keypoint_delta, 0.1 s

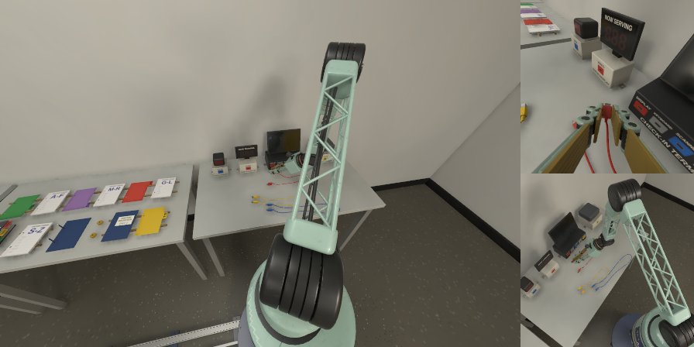R 93 828 902, -63 68 38, 52 0 85, 20. Base. Camera 911, 0 69 73, 100 0 0

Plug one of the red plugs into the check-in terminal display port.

R494499488522500539523500517 B500500500
